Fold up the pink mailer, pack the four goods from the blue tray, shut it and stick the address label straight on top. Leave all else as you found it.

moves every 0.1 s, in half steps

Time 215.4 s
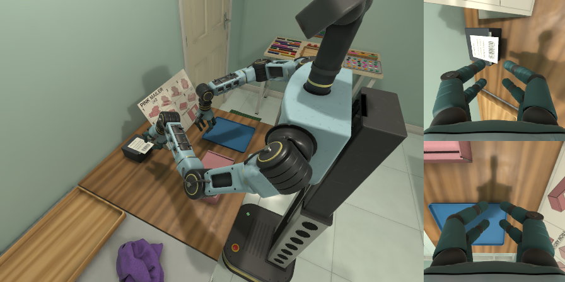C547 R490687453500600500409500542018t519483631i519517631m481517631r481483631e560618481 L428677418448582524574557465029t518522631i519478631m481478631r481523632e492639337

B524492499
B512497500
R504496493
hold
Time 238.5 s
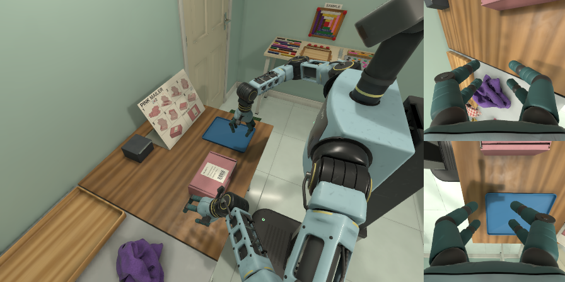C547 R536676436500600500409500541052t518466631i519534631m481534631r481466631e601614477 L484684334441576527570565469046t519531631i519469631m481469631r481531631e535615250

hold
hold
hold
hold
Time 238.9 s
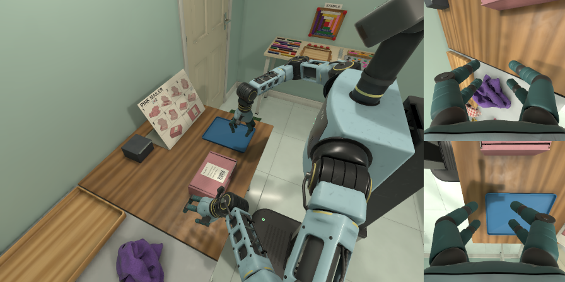C547 R536676436500600500409500541052t518466631i519534631m481534631r481466631e601614477 L484684334441576527570565469046t519531631i519469631m481469631r481531631e535615250

hold
hold
hold
hold
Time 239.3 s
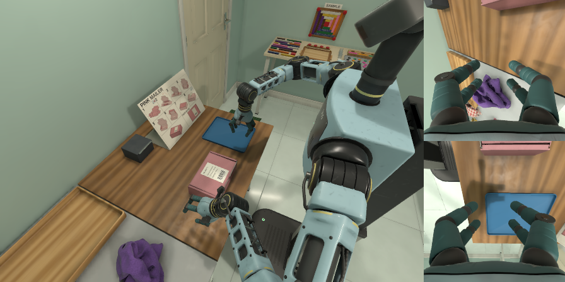C547 R536676436500600500409500541052t518466631i519534631m481534631r481466631e601614477 L484684334441576527570565469046t519531631i519469631m481469631r481531631e535615250

done
